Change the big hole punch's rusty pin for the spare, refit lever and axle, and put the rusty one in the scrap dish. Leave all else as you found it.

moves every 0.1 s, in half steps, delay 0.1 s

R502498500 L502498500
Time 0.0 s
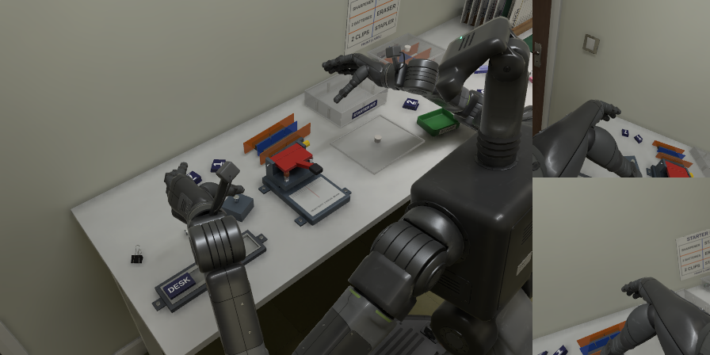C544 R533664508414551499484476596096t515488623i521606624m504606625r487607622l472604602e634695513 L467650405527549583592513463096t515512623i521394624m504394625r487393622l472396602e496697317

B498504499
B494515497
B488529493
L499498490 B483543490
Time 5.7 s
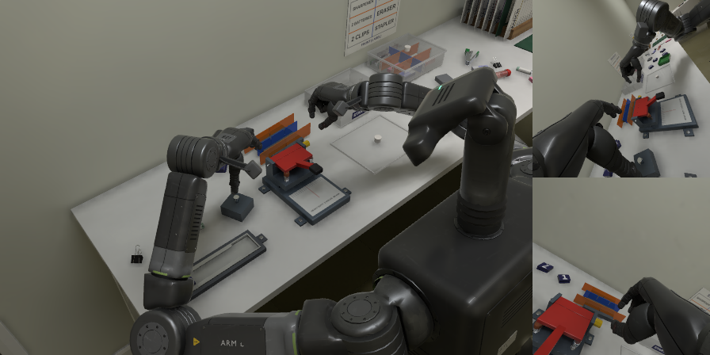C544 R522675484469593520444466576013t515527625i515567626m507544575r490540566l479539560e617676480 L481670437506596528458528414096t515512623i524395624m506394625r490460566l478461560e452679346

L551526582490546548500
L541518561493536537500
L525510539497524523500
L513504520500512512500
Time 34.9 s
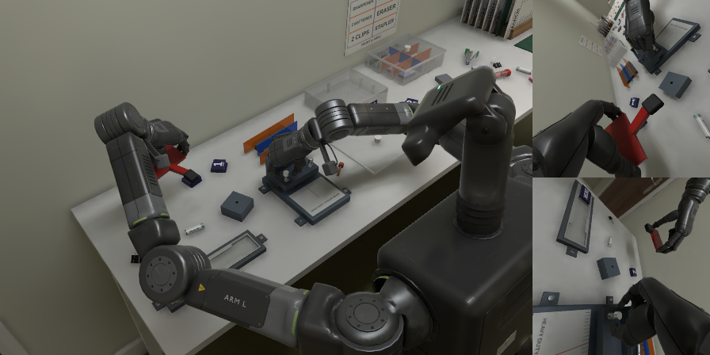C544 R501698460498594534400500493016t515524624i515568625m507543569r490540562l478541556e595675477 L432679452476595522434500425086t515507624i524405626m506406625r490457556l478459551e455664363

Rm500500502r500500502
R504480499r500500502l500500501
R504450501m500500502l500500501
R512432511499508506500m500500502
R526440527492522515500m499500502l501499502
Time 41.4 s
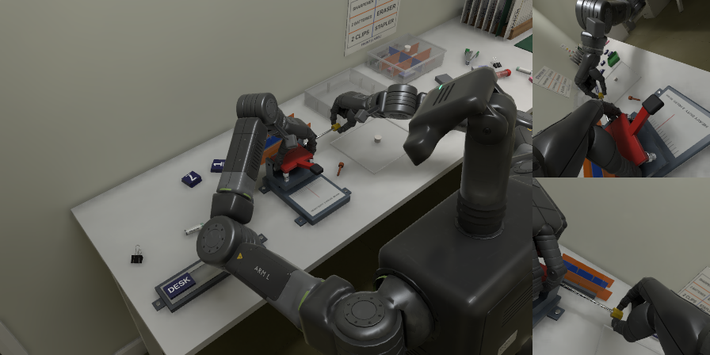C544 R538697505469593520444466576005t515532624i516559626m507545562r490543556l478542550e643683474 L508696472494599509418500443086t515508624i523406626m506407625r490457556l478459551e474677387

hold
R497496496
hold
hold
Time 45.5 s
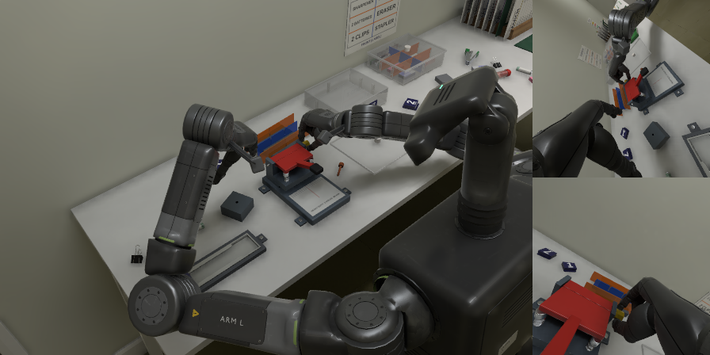C544 R515697487469593520444466576007t513531624i516561627m507545562r490543556l478542550e616689476 L474668436473594520441500419096t515513623i524396625m506394626r490460566l479461560e452669351

Rt500497500i499503500
Rt501494500i499507500m500499504r500498504l501498502
Rt501496500l501498505
Rt502498500m500499508r500498507l500499504
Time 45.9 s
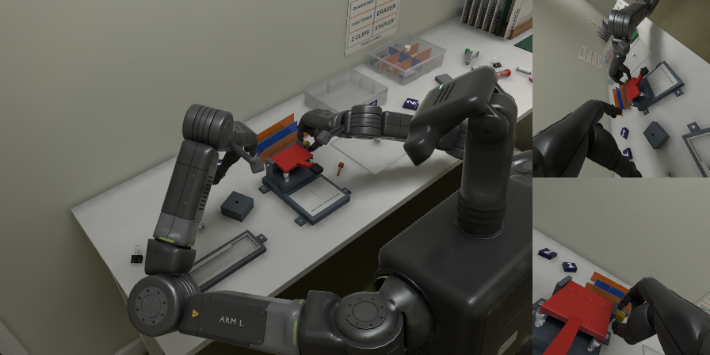C544 R515697487469593520444466576012t513527624i515564626m507545563r490543556l478541551e616689476 L474668436473594520441500419096t515513623i524396625m506394626r490460566l479461560e452669351

Rm500500504r500500504l500499506
R508482497r500500504
R522458495m500500502l501500504
R533438493501496496500r500500502e512462515
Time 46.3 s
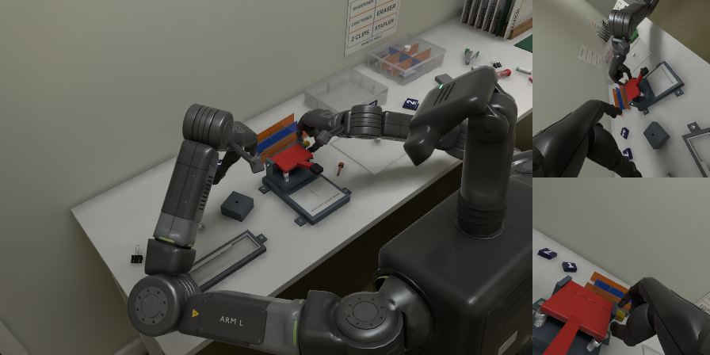C544 R515696487470593520444466576016t515525624i515568626m507544569r490541563l478539558e616689476 L474669436473594520441500419096t515513623i524396625m506394626r490460566l479461560e452669351

R543438492504490487500
R544452494507482477500m500500502r500499501
R542468494510472466500
R538480495512466458500m499500502r500499501
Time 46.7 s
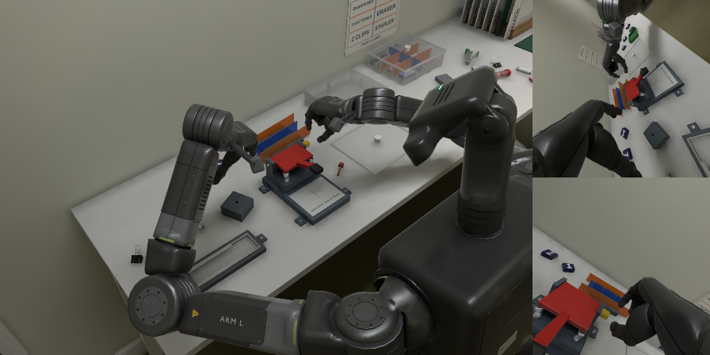C544 R522686486475595520438468572016t515525624i515568626m507543571r490541565l479539560e619681478 L474668436473594520441500419096t515513623i524396625m506394626r490460566l479461560e452669351

R538490495514462454500m499500502
R538496495514462454500
R536502495514462454500
R533518493513466460500
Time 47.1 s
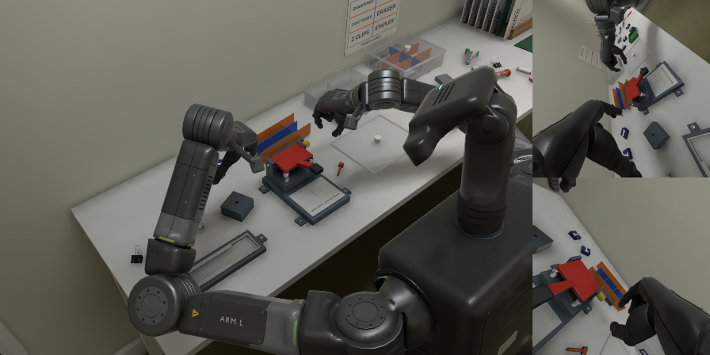C544 R530684485497597525416484552015t515525624i515568626m506543574r490540566l479539560e621674480 L474668436473594520441500419096t515513623i524396625m506394626r490460566l479461560e452669351

R536542495508476471500
R534566495504486483500
R526580497
R516566496
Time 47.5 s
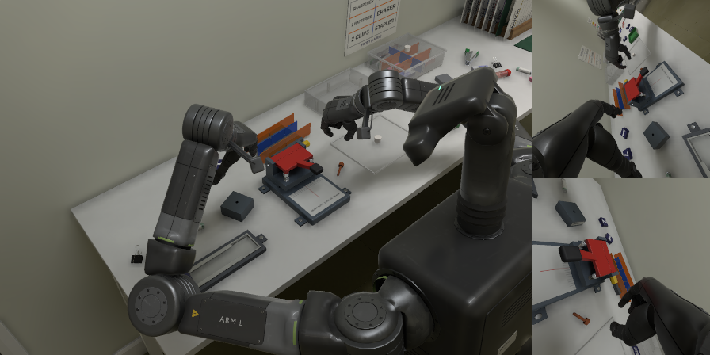C544 R537691485512594532407499537015t515525624i515569626m506543574r490540566l479539560e625673480 L474669436473594520441500419096t515513623i524396625m506394626r490460566l479461560e452669351

R506538497
hold
R500498498
hold
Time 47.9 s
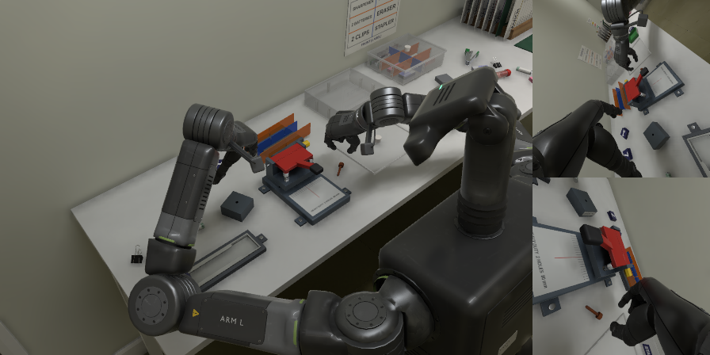C544 R539700485512594532407500536015t515525624i515569626m506543574r490540566l479539560e629677479 L474668436473594520441500419096t515513623i524396625m506394626r490460566l479461560e452669351

R502500498
R504520499500496500500e512502498
R504542499500494500500
R504552499500492500500
R504550499
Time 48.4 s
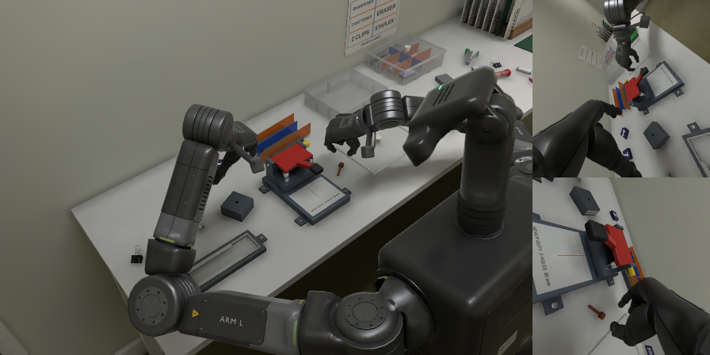C544 R539704485512594532406500534015t515525624i515569626m506543574r490540566l479539560e630678478 L474669436473594520441500419096t515513623i524396625m506394626r490460566l479461560e452669351

R504542499
R502536498
R500522498
hold
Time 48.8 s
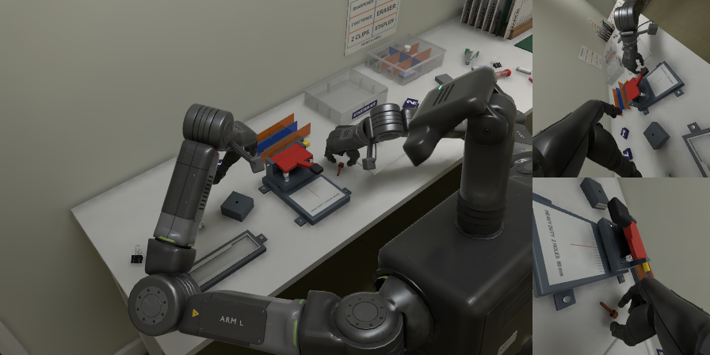C544 R539712485511594532405500532015t515525624i515569626m506543574r490540566l479539560e633681477 L474668436473594520441500419096t515513623i524396625m506394626r490460566l479461560e452669351

hold
Rt500502500i500496500
Rt500505500i500494500
Ri500494500
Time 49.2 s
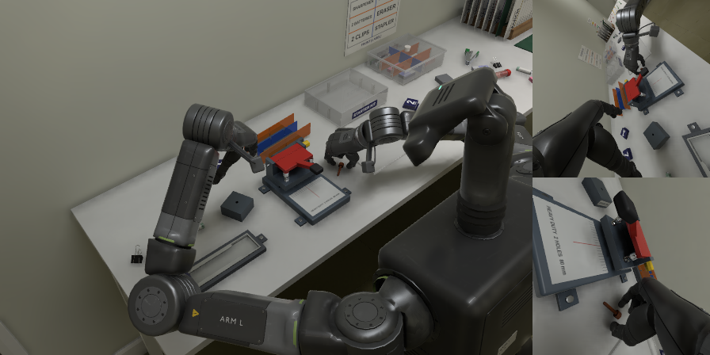C544 R539714485511594532405500532015t515526624i515568626m506543574r490540566l479539560e633682477 L474668436473594520441500419096t515513623i524396625m506394626r490460566l479461560e452669351

Rt500504500i501493500
Rt500504500i501493500
Ri501493500
Rt500504500i501493499
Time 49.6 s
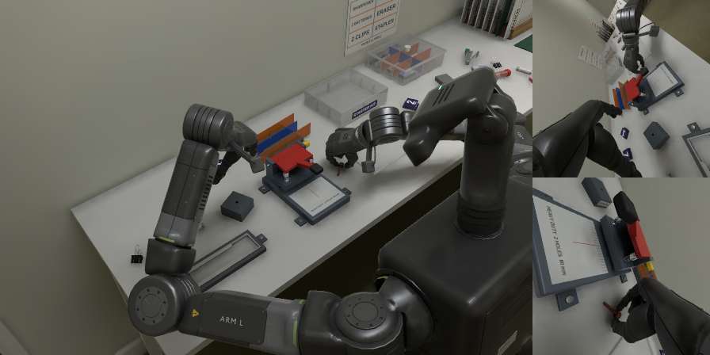C544 R539714485511594532405500532005t515531624i516560626m506543574r490540566l479539560e633682477 L474668436473594520441500419096t515513623i524396625m506394626r490460566l479461560e452669351

Rt500501500i500497499
Rt500505499i501494498m500500499r500500499l500500499
Rt500507497i501492497m501500497r500500497l500500497
Rt501506498i501493498
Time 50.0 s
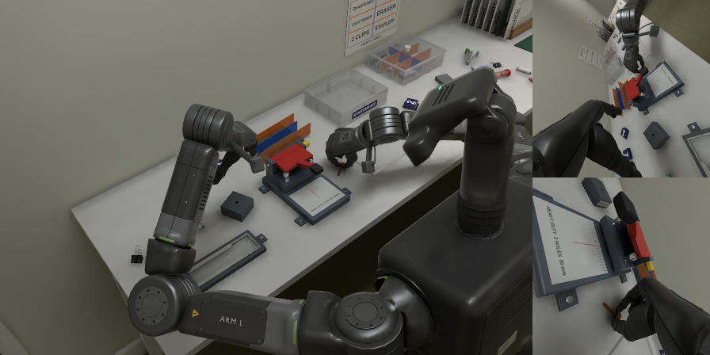C544 R539714485511594532405500532003t515532625i516557626m506543574r490540566l479539560e633682477 L474669436473594520441500419096t515513623i524396625m506394626r490460566l479461560e452669351

Ri501494499m500500497r500500497l501500497
Rt501505499i501495499m500500497r500501497l501501498
R502498500
Rm500500498
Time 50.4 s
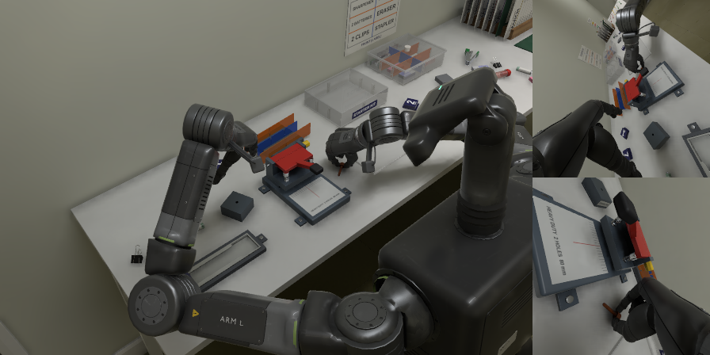C544 R539714485511594532405500532003t515532624i516556626m506543570r490540562l479540556e633682477 L474668436473594520441500419096t515513623i524396625m506394626r490460566l479461560e452669351

hold
hold
hold
R502500500
hold
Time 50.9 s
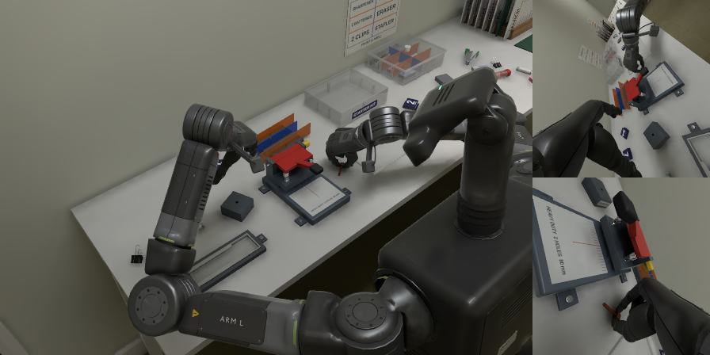C544 R539714485511594532405500532003t515532624i516556626m506544568r490541561l479540555e633682477 L474668436473594520441500419096t515513623i524396625m506394626r490460566l479461560e452669351

hold
R502472500
R504442499t501506499i501494498l500500499
R504404501t501507499r500501499
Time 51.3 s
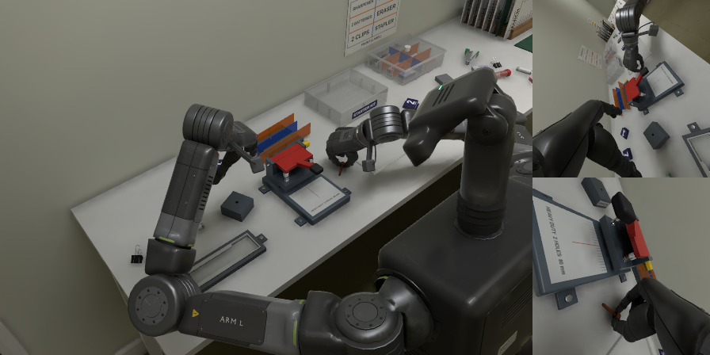C544 R540712485511594532405500532003t515532624i516556626m506544568r490541561l479540555e633682477 L474669436473594520441500419096t515513623i524396625m506394626r490460566l479461560e452669351

R513394506t501506499i501495499 L502498498
R539404523502498500500
R570432541i500495498e567456491
R594462556i500494498
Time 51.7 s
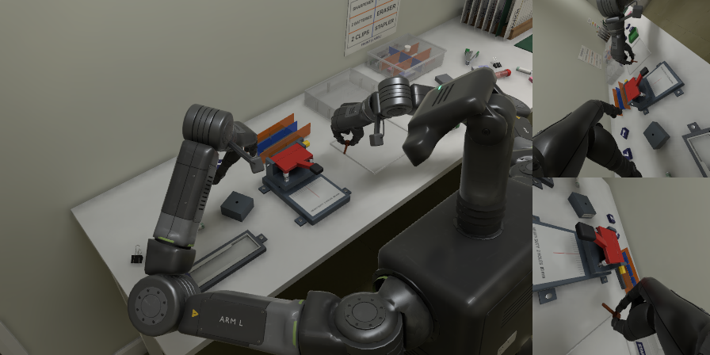C544 R544694488511594533405500531002t515533625i517557627m506543568r490542560l479540554e633675479 L474669436473594520441500419096t515513623i524396625m506394626r490460566l479461560e452669351

R603482561500498500500
R607496562
R605500562500498500500
R603498563
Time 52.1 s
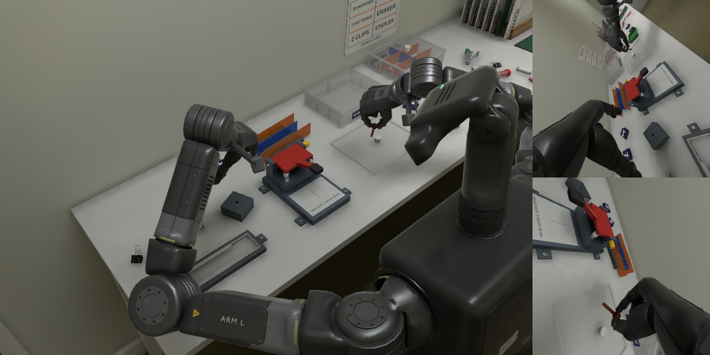C544 R563691499510594533405500530002t515532625i516556626m506543568r490542560l479540554e653669473 L475669436473594520441500419096t515513623i524396625m506394626r490460566l479461560e452669351

R606498564500498500500
R603496563
R605498562500498500500
R603498561500498500500
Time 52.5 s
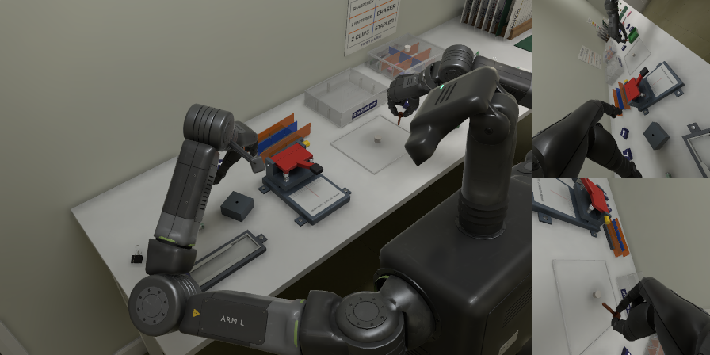C544 R582691511510594533404500529002t515532625i516556626m506543568r490542560l479540554e670662462 L475669436473594520441500419096t515513623i524396625m506394626r490460566l479461560e452669351

R605498562
R603502561500498500500
R601512559
R585532549
